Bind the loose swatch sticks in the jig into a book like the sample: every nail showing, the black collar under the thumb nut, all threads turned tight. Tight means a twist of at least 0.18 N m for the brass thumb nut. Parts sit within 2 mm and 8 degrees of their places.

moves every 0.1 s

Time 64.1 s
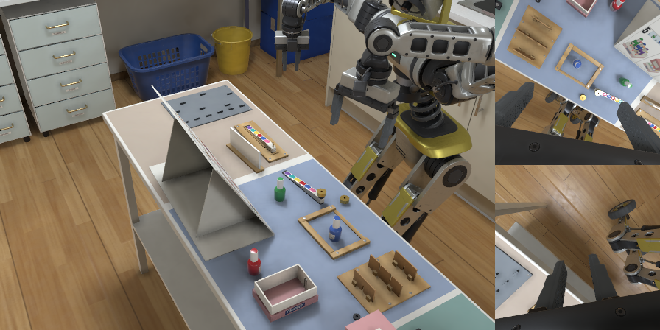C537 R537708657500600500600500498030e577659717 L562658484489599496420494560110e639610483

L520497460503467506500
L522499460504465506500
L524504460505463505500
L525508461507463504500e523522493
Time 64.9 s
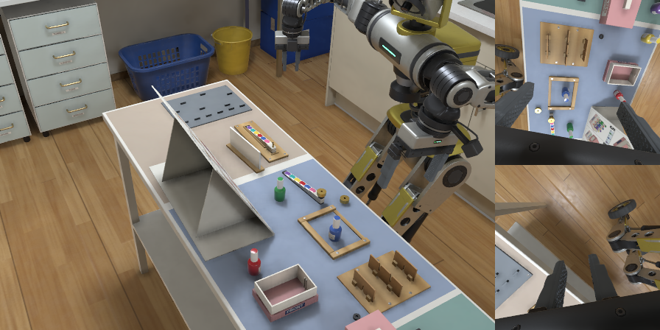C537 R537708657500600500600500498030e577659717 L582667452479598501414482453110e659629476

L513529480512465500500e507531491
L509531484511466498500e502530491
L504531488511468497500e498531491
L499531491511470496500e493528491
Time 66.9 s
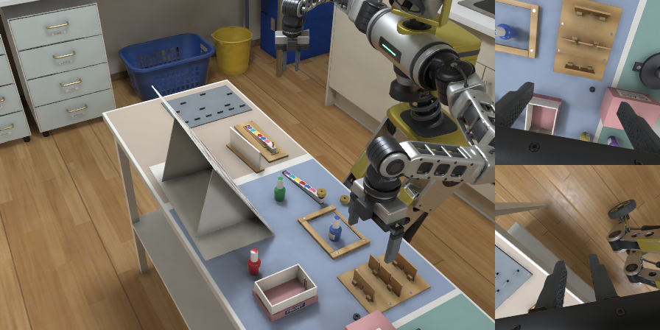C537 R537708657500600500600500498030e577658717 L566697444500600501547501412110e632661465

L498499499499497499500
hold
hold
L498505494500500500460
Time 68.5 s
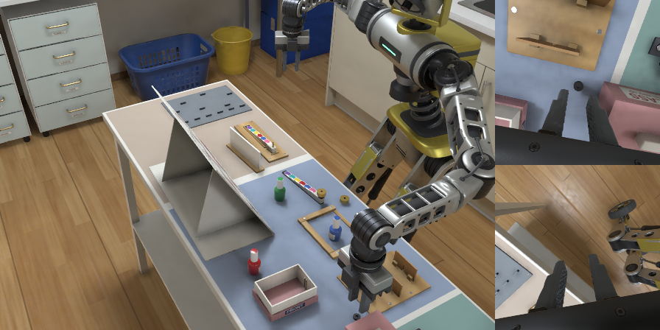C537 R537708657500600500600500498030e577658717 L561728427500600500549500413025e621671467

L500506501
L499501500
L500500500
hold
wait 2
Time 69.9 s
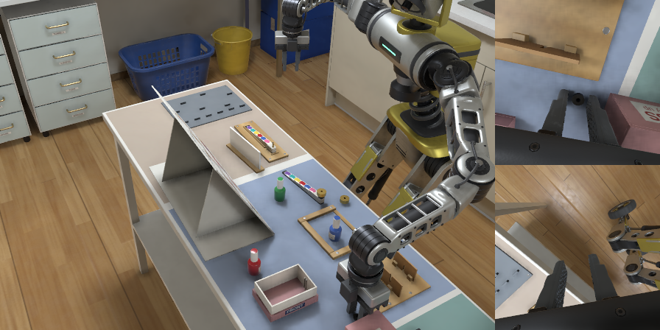C537 R537708657500600500600500498030e577658717 L561737427500600500549500413025e620674468

L500500500
hold
hold
L500500500500500501475
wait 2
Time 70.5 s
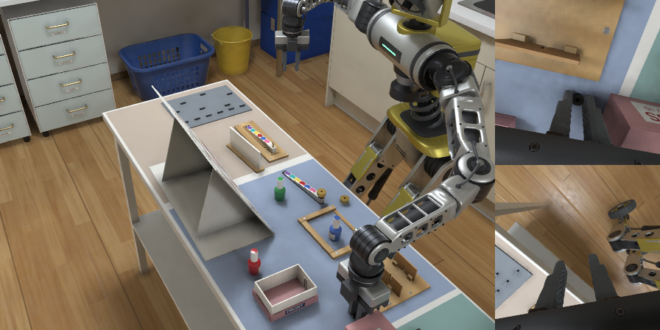C537 R537708657500600500600500498030e577658717 L561737427499600500549500413015e620674467

hold
L501495499
L501485499
L500471500
L499458501
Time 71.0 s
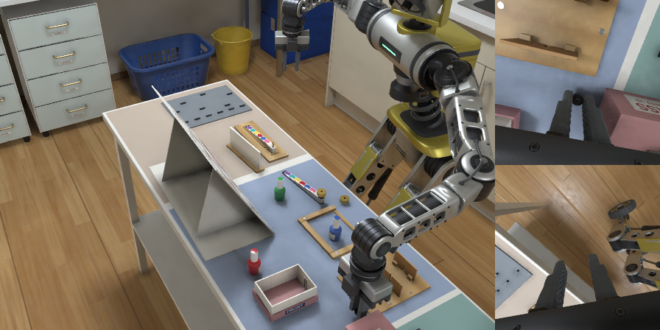C537 R537708657500600500600500498030e577658717 L561731427499600499549500413015e622672467

L498459508500503499500
L495470519500506499500
L491484533501510499500
L488494545501514500500
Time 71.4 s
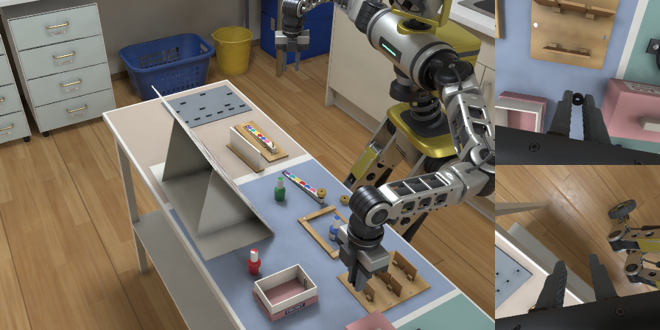C537 R537708657500600500600500498030e577658717 L559717435500600499541500409015e624668466

L487499552500516500500
L487500554500516500500
L486501554501516500500
L485501554501516500500
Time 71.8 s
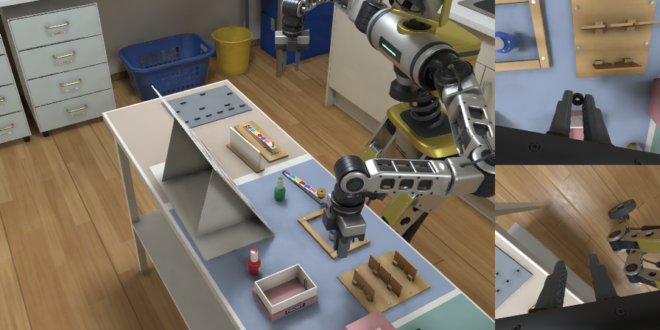C537 R537708657500600500600500498030e577658717 L553717458499600499518499402015e625669466

L485501554501517500500
L486500553501517500500
L486500553501516499500
L486500554500516500500
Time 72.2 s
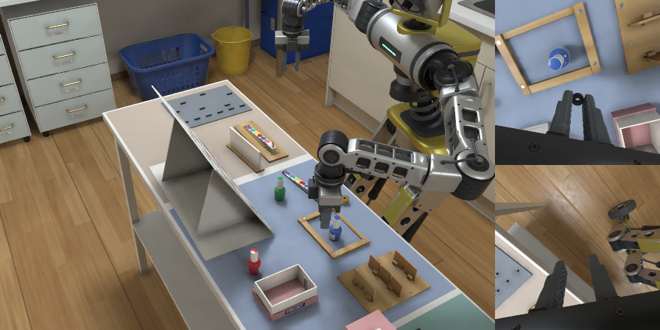C537 R537708657500600500600500498030e577658717 L547717481500600500494500400015e617672468

L486500554500516500500
L486500553501516500500e470506510
L486501553501516500500
L486500553500516500500
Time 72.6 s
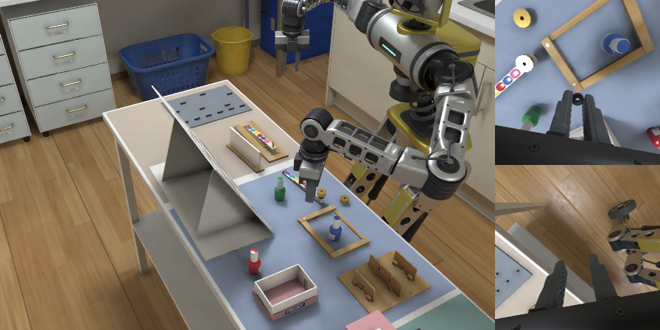C537 R537708657500600500600500498030e577659717 L540717504500600500469500405015e604676472

L486500553500517500500
L486500553500517500500e464498520
L486500553501516500500e463495523
L485500553501516500500e464497526
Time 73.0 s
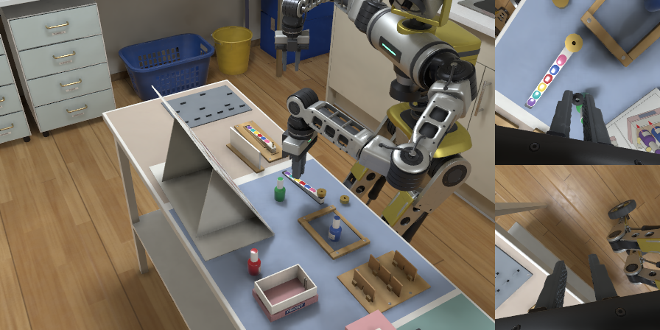C537 R537708657500600500600500498030e577658717 L534717528500600500447500415015e588676481

L486500554500516500500e464492528
L486500554500516501500e465489531
L486500553501516501500e468495535
L486500553501516500500e471499539
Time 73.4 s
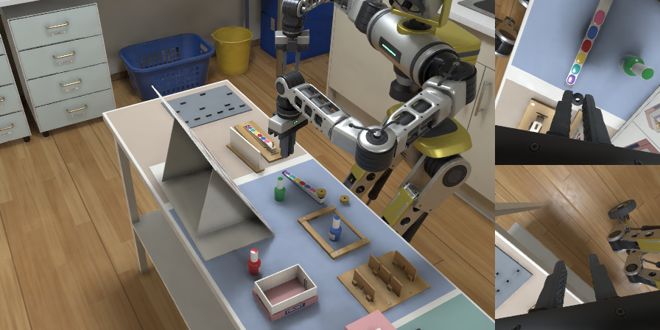C537 R537708657500600500600500498030e577659717 L528717551500600500428500431015e573673495

L486502552500516500500e474500541
L487506550500515501500
L490513540501512501500
L493521524501508500500
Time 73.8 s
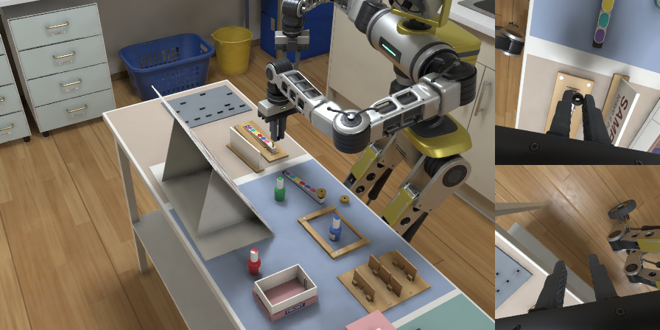C537 R537708658500600500600500498030e577659717 L523720572500600500414500448015e563674512

L497521511
L499512503
L500504500500500501500
L500501499
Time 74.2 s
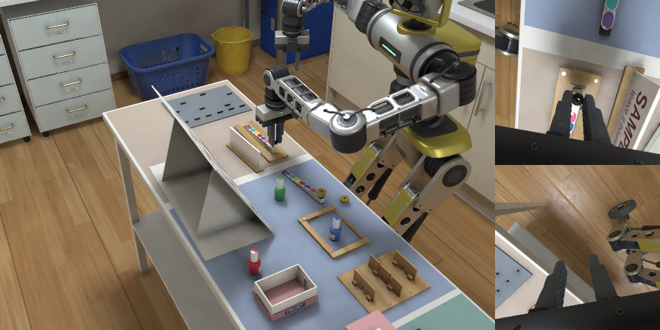C537 R537708657500600500600500498030e577658717 L522726575500600501413500451015e563676515

hold
hold
L497500504
L495500507
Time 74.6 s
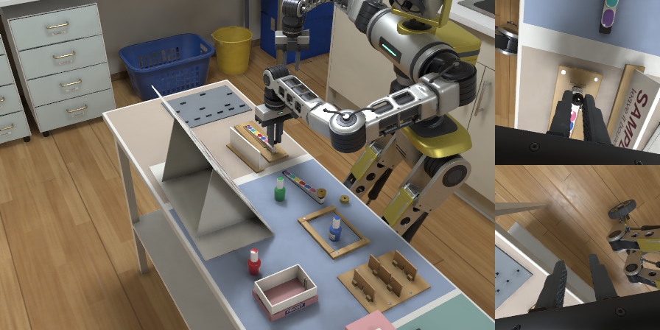C537 R537708657500600500600500498030e577659717 L521726576500600501413500451015e562676516

L496500506
L498500503
L499501501
L500502501
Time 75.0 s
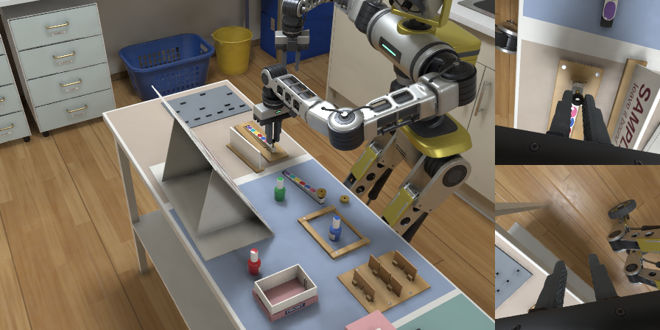C537 R537708657500600500600500498030e577659717 L520726577500600500413500451015e562676518

L500505500
L500507500
L500508500
L500508500
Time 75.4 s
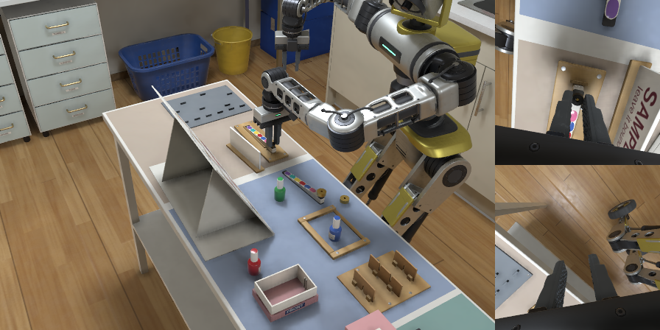C537 R537708657500600500600500498030e577659717 L520729577500600501413500451015e562677518

L500506500
L500503500
hold
hold
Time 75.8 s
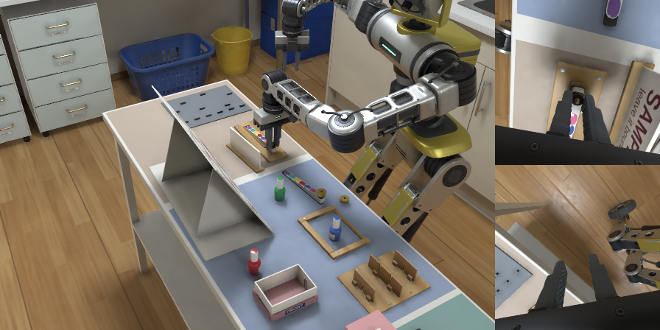C537 R537708657500600500600500498030e577659717 L520731577500600500413500451015e562678518

L500500500500500500523
hold
hold
hold
L500498500
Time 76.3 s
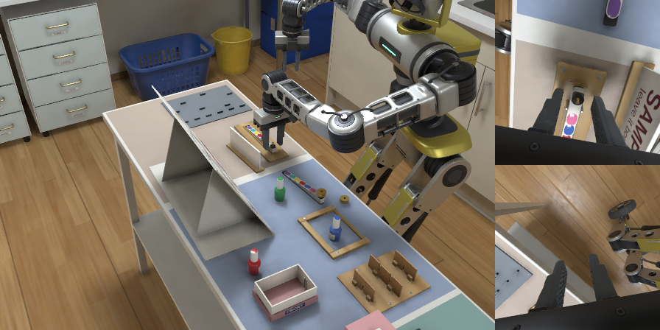C537 R537708657500600500600500498030e577659717 L520731577500600500413500451038e562678518

L500490500
L501480498500499500500
L507472491500493500500
L515470482500486500500
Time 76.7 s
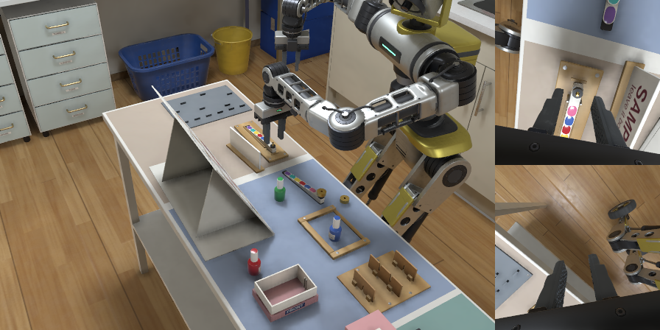C537 R537708658500600500600500498030e577659717 L522723576500600501415500447038e562675516

L524479471500477500500
L531491462500470499500e520495457
L535498458500466499500e526497454
L536500457500465499500e531501456
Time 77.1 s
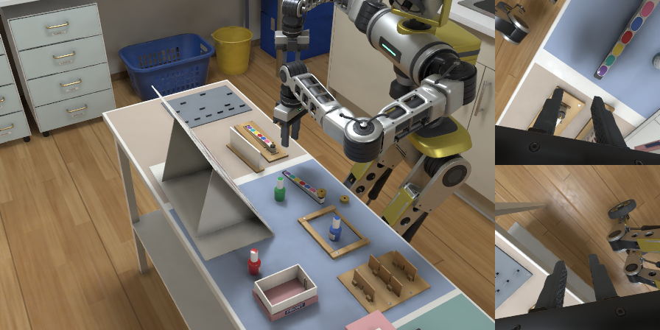C537 R537708657500600500600500498030e577658717 L534717561499600501443500418038e570673499

L536501457500465499500
L537501457500466499500
L537501457500466499500
L536501458500465499500
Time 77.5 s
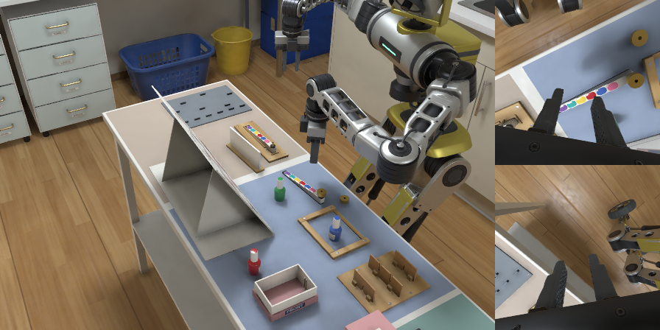C537 R537708657500600500600500498030e577658717 L549717542499600501491500400038e587674481

L536501458499465499500
L535502458499467499500
L529508465500472499500
L522516474500478499500
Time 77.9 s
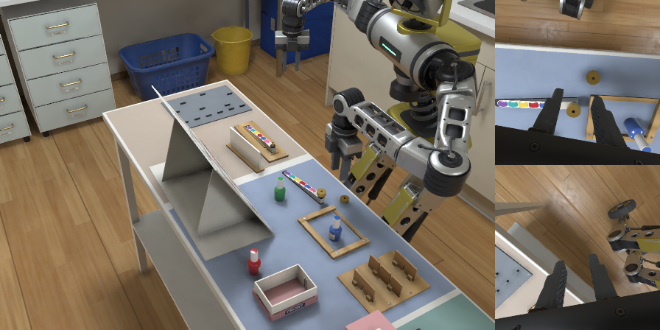C537 R537708657500600500600500498030e577658717 L564718525499600500539500408038e609672469

L512524485500488499500
L505527494500496500500
L501519499
L500508500
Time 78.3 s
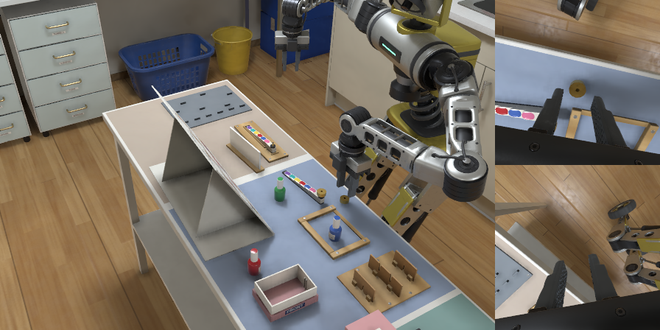C537 R537708657500600500600500498030e577658717 L567728521500600500549500413038e617674468

hold
hold
hold
L500507501
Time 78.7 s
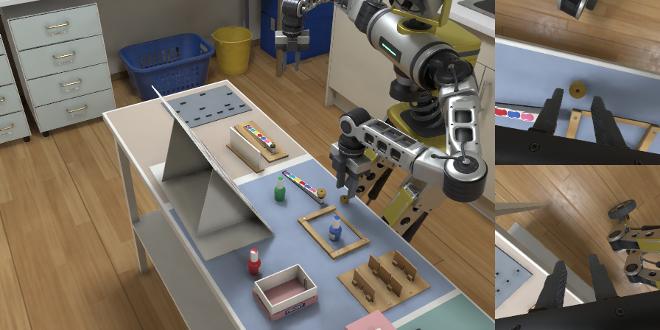C537 R537708657500600500600500498030e577658717 L567729521499600500549500413038e617674468

L500514501
L500517500
L500515500
L500510500
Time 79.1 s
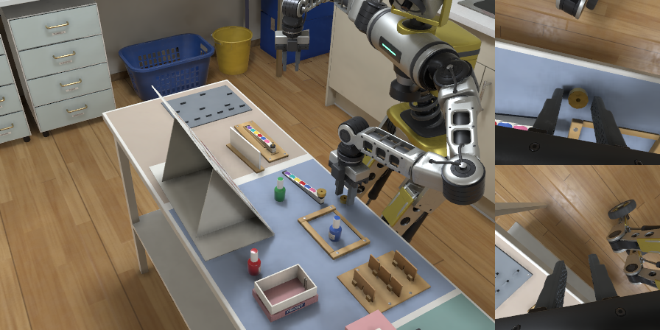C537 R537708657500600500600500498030e577658717 L567735521500600500549500413038e617676469

L500504500
hold
L500500500
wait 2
L500500500500500500462
hold
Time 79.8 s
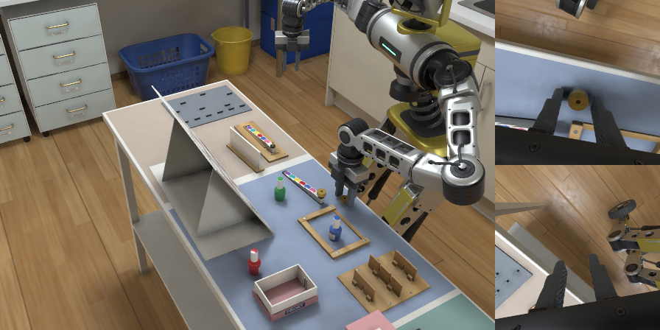C537 R537708657500600500600500498030e577658717 L567736521500600500549500413033e617677469

hold
hold
L500495500
L500486500
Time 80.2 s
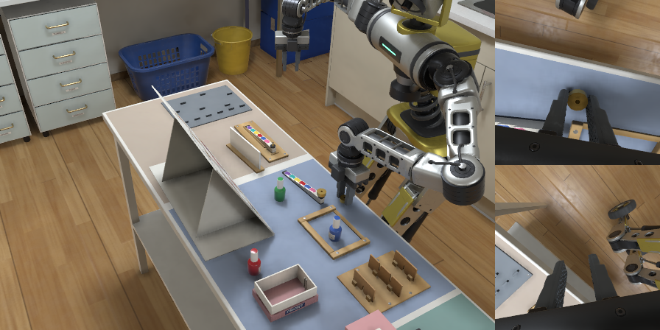C537 R537708657500600500600500498030e577658717 L567735521500600500549500413025e617676469

L500474500
L500462501e495483497
L495462506500496499500e485486500
L488472515500491499500
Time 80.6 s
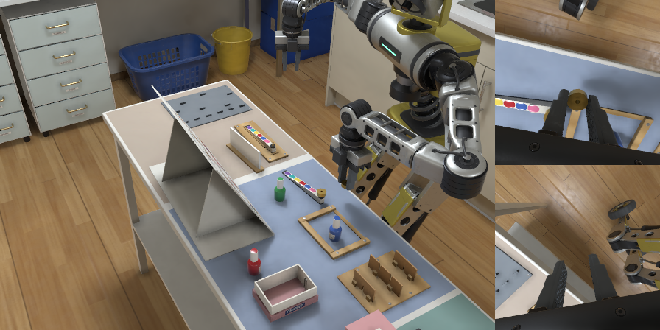C537 R537708657500600500600500498030e577658717 L566721522500600500551500414025e614671468

L480484526500485500500
L472494535500480500500
L468499540500477500500
L467500542500476500500
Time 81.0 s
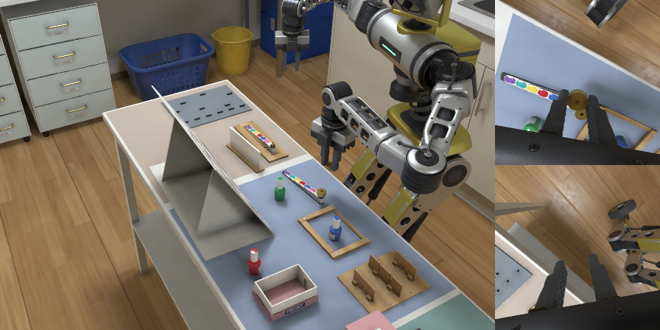C537 R537708657500600500600500498030e577658717 L555717536500600500572500431025e594675477

L468500542500476501500e454497532
L468500542500476501500e458493534
L467500541500475501500e463498537
L467500541501475500500e467500539
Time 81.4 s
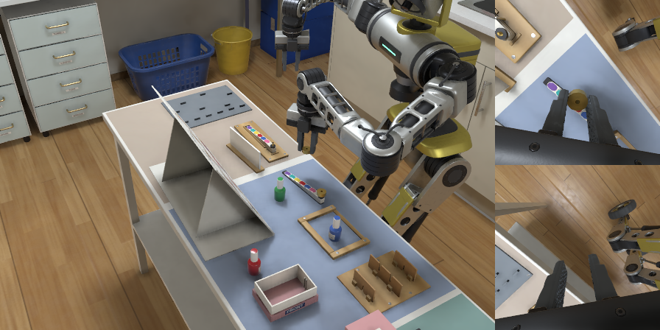C537 R537708657500600500600500498030e577658717 L541717554500600499592499462025e575674492

L468500541501476500500
L468500541500476501500
L468502541500476501500
L468505539500477501500
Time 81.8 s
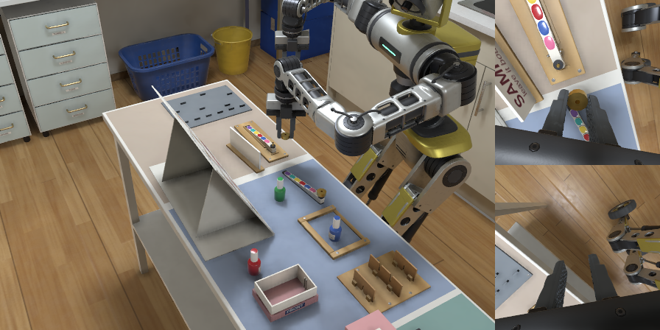C537 R537708657500600500600500498030e577659717 L527717572501600499600499497025e563673511

L474512531500481501500
L484519519500488501500
L492519509501495501500
L497512503
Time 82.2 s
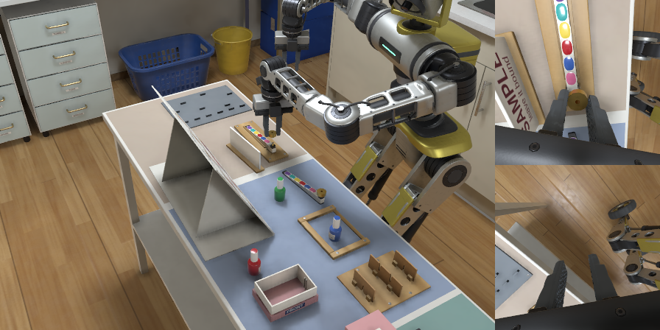C537 R537708657500600500600500498030e577659717 L520724582500600499599500517025e560675523

hold
L500501499500500500500
L500500499
hold
hold
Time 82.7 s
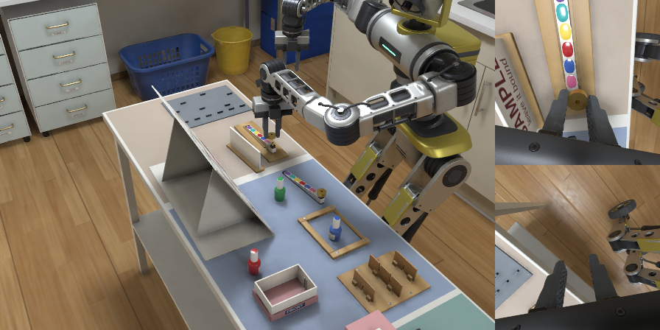C537 R537708657500600500600500498030e577659717 L519725582500600500599500517025e560676523

L501500496
L501500492
L502501489
L503501488
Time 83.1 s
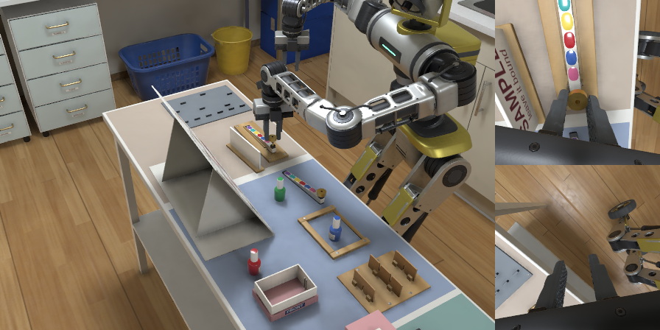C537 R537708657500600500600500498030e577659717 L520725579500600500599500517025e561676520

L502501492
L500500496
L500500499
L500501500
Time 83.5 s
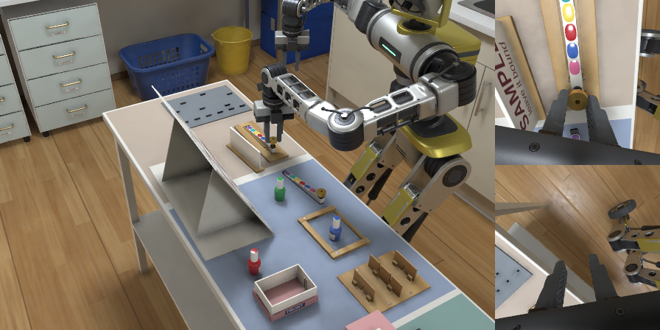C537 R537708657500600500600500498030e577659717 L520725577500600500599500517025e562677518

L500503500
L500504500
L500504500
L500504500
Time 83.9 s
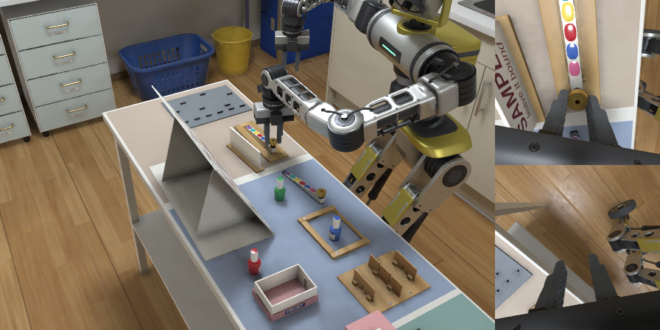C537 R537708657500600500600500498030e577659717 L520727577500600500599500517025e562677518

L500503500
hold
hold
L500501500500523500500
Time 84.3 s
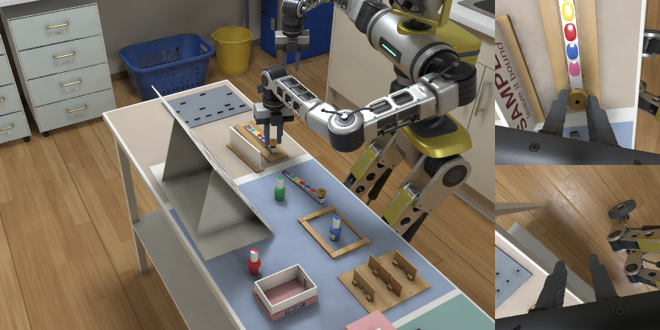C537 R537708657500600500600500498030e577659717 L520727577500600500599500513025e562677518

L500501500500547500500
L500501500500556500500
L500501500500556500500
L500501500500556500500
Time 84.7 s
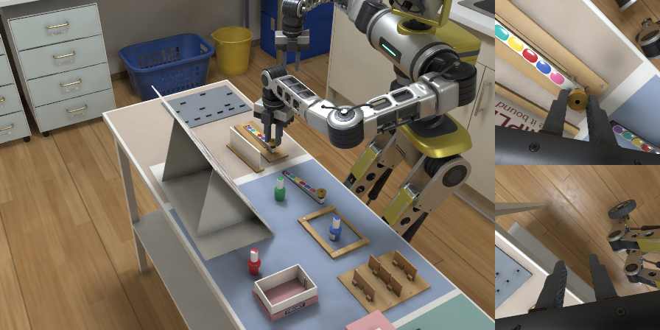C537 R537708657500600500600500498030e577659717 L520727577500600500577500436025e561674518

L500501500500556500500
L500501500500556500500
L500501500500557500500
L500501500500557500500
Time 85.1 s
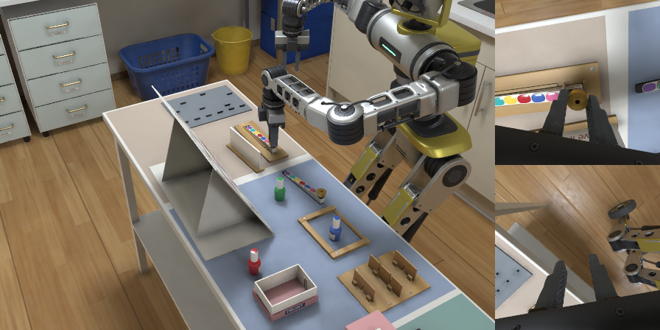C537 R537708657500600500600500498030e577659717 L520727577500600500503500400025e561672517

L500501500500556500500
L500501500500556500500
L500501500500556500500
L500501500500557500500
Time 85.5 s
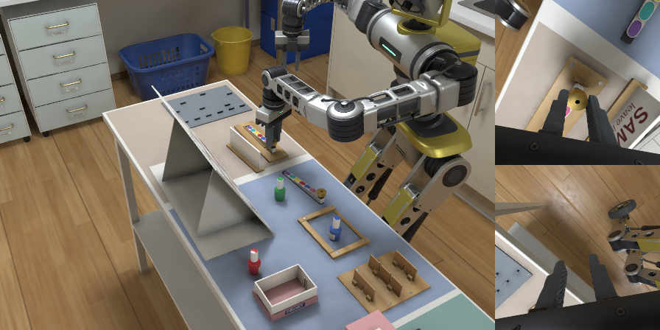C537 R537708657500600500600500498030e577659717 L520727577499600500427500431025e560669517

L499501500500557500500
L499501500500556500500
L500501500500556500500
L500501500500556500500
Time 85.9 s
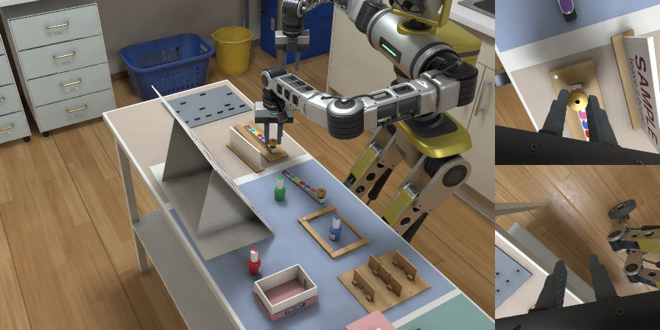C537 R537708657500600500600500498030e577659717 L520727577500600501400500509025e560668517

L500501500500556500500
L500501500500557500500
L500501500500557500500
L500501500499556500500
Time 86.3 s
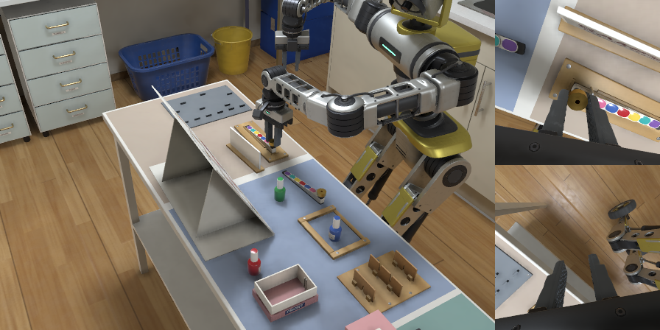C537 R537708657500600500600500498030e577659717 L520727577500600500441500581025e560666517

L500501500499556500500
L500501500500557500500
L500501500500557500500
L500501500500556500500
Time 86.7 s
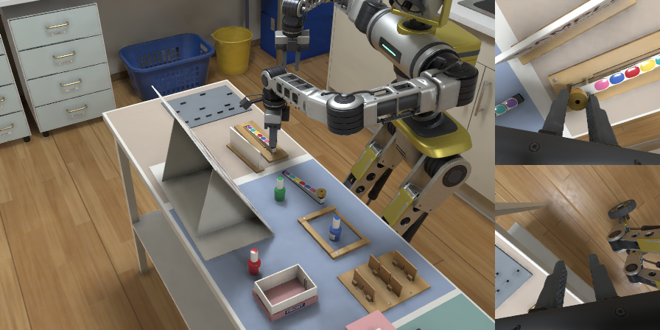C537 R537708657500600500600500498030e577659717 L520727577500600500521500598025e560665517

L500501500500552500500
L500501500500533500500
L500501500500512500500
hold
